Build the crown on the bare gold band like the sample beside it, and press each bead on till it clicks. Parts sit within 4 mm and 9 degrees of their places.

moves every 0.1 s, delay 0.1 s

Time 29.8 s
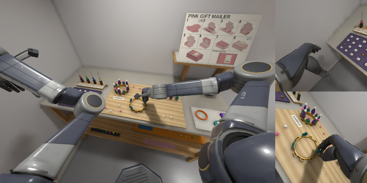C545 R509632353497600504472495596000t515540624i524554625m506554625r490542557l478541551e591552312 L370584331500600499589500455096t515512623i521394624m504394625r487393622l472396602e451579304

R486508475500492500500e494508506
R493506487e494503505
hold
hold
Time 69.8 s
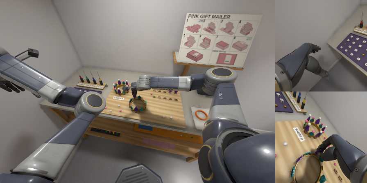C545 R492632371495600504469495595000t515539624i524552626m506554625r490543556l478541551e577564322 L370584331500600499589500454096t515512623i521394624m504394625r487393622l472396602e452579304

R499505498
R500505498500501500500
R501505499
R501505499
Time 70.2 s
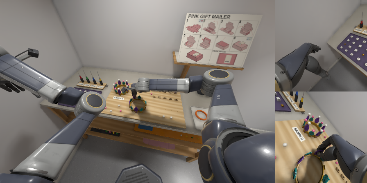C545 R492635370495600505473494596000t515539624i524552626m506554625r490543556l478541551e577566323 L370584331500600499589500454096t515512623i521394624m504394625r487393622l472396602e452579304

R500505499
R500504499
R500502499
hold
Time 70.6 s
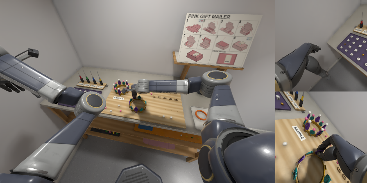C545 R492637371495600505473494596000t515539624i524552626m506554625r490543556l478541551e576567323 L370584331500600499589500454096t515512623i521394624m504394625r487393622l472396602e452579304

hold
R500500499t502514495i498492497m500494497
R500501499t501505499i499497499m500498499
Rt500499500i500501500m500501500
R500499499t500498500i500502500m500502500
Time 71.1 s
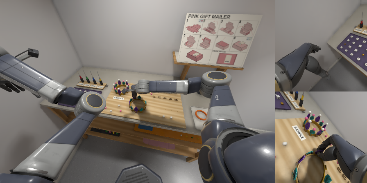C545 R492637371495600505473494596000t515538625i524552626m506554625r490543556l478541551e576568323 L370584331500600499589500454096t515512623i521394624m504394625r487393622l472396602e452579304

R500494499t500497500i500503500m500503500
R500486499t500496500i500504500m500504500e500490501
R501477499t500490500i500513500m500510500r500498503l500499503e501483500 Le500501500
R502471499t500493499m500508500r500498506e503481498
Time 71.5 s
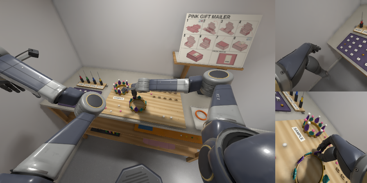C545 R492634371495600505473494596008t514534625i524556626m506558625r490543556l478541551e576566323 L370584331500600499589500455096t515512623i521394624m504394625r487393622l472396602e452579304

R511476501500502500500t501495499i500508499r500498506l501497504
R522486505500504499500t501499500r500500503l501499505
R538493510499507499500r500500502
R551495514499509499500r500500502e526494484
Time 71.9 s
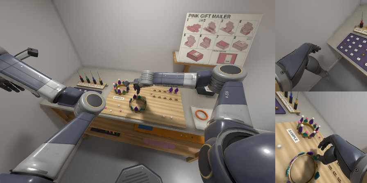C545 R499625373496600505477494597023t515528624i524566625m506565625r490540562l479539557e580559321 L370583331500600499589500455096t515512623i521394624m504394625r487393622l472396602e452579304

R558496515499511499500r500500502l500500502e528493481
R560498516499511499500r500500502e527496480
R561500516499511499500r500500502e524497480
R561500517498511499500r500500502e521499481
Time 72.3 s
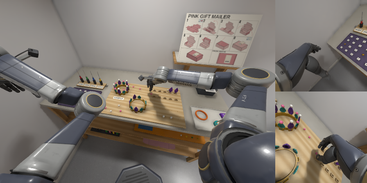C545 R524624380497600504493496600022t515528624i524566625m506565625r490540564l478539559e593557312 L370584331500600499589500454096t515512623i521394624m504394625r487393622l472396602e452579304

R561501517498511499500e518502483
R560502516499511499500e515503485
R558504515499511499500e511503488
R554505515499510499500e508504491
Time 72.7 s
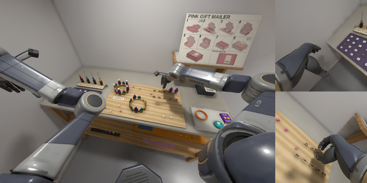C545 R551625387499600501510499600022t515528624i524566625m506565625r490540566l478539559e601557303 L370584331500600499589500454096t515512623i521394624m504394625r487393622l472396602e452579304

R542507512499508499500e505507495
R528510507500506499500e501507500
R514515503
R504519500
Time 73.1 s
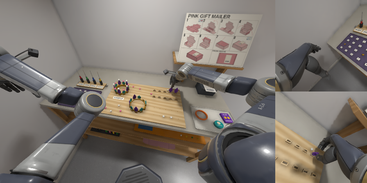C545 R568629392500600500520500598022t515528624i524566625m506565625r490540566l478539559e604559300 L370584331500600499589500454096t515512623i521394624m504394625r487393622l472396602e452579304

R498513498500500500500
hold
R499499499
hold
R499500499t500504500i500497500m500496500
R499505499t500505500i500496500
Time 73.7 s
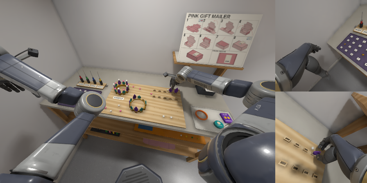C545 R568634392500600500520500598022t515528624i524566625m506565625r490540566l478539559e604563301 L370584331500600499589500454096t515512623i521394624m504394625r487393622l472396602e452579304

R500510499t500505500i500496500m500496500
R500510499t500505500i500496500m500495500
R499508499t500504500i500496500
Rt500504500i500496500m500495500
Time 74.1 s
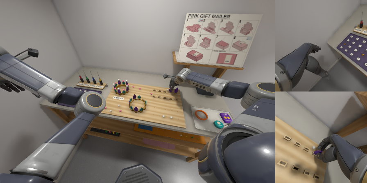C545 R568637392500600500520500598012t515533624i524561625m506560625r490540566l478539559e604565301 L370584331500600499589500454096t515512623i521394624m504394625r487393622l472396602e452579304

R500500498t500504500i500495500m500495500
Rt500504500i500495500m500495500
Rt499505500i500495500m500495500
R499499499t499500500i500495500m500500499
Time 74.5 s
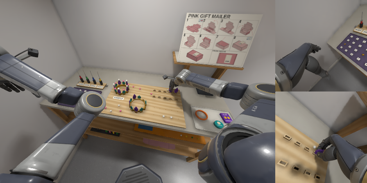C545 R568639392500600500520500598003t516538625i524556625m506555625r490540566l478539559e604566301 L370584331500600499589500454096t515512623i521394624m504394625r487393622l472396602e452579304

Rt500505498i499498499m500498499
Rt501512495i498496498m500495497r500500498l501501498
R500498499t502518493i498495497m499492496r500500497
R500488499t502518493i498493497m499492496l501501497e499492501
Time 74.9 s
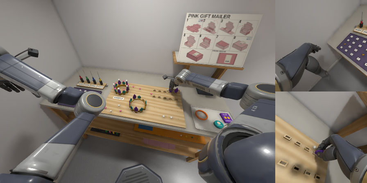C545 R568639392500600500520500598000t515539624i524554625m507554625r490540566l479539559e604566301 L370584331500600499589500455096t515512623i521394624m504394625r487393622l472396602e452579304

R498478497500499500500t502516494r500500497e501486498
R489476491500494500500r500500497l500500498e503486495
R478479483501488500500i499492497l500500498e506490491
R463482472501479501500r500500497l500500498e507490489
